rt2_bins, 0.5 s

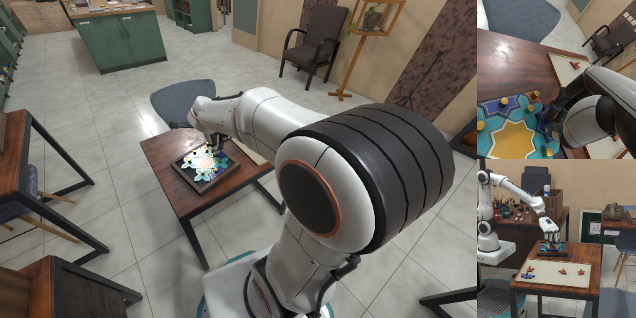R 582 -6 71, 2 -2 -100, 88 -48 2, 4, tips 22 54 177, 34 78 178, 9 80 178, -14 58 90, -30 56 81. Base. Camera 15 127 612, 64 -26 -73, -37 -93 0

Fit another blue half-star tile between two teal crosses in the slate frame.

0 129 128 124 124 125 144 255 128 128 128 128 128 128 128 128 128 128 128 128 128 128 128 128 128 128
